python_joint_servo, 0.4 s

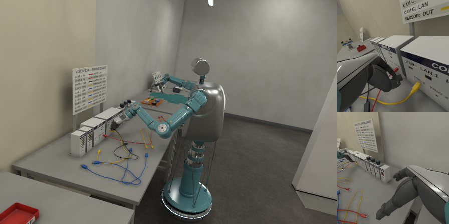R joints 72 68 -53 66 126 -78 -14, 517 -401 233, -23 63 -74, 94 35 0, 96, tips 15 -12 123, 21 106 124, 4 106 125. L joints 42 31 -31 94 -2 -92 100, 609 345 79, 42 -6 -91, -32 -94 -9, 4, tips 16 -33 124, 16 -60 125, 6 -45 63. Torso joints 298. Base. Camera 22 1563 694, 16 -94 -31, -97 -22 14
right.servo_j([1.257, 1.189, -0.919, 1.149, 2.194, -1.357, -0.241])
right.gripper.move(0.096)
right.move_thumb(0.015, -0.012, 0.123)
right.move_index(0.021, 0.106, 0.124)
right.move_middle(0.004, 0.106, 0.125)
left.servo_j([0.731, 0.534, -0.534, 1.648, -0.041, -1.605, 1.740])
left.gripper.move(0.004)
left.move_thumb(0.016, -0.033, 0.124)
left.move_index(0.016, -0.060, 0.125)
left.move_middle(0.006, -0.045, 0.063)
torso.move(0.298)
base.move(0.000, 0.000, 0.000)

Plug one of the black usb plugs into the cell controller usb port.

left.servo_j([0.754, 0.428, -0.542, 1.623, -0.203, -1.733, 1.915])
left.gripper.move(0.000)
left.move_thumb(0.017, -0.047, 0.119)
left.move_index(0.018, -0.046, 0.120)
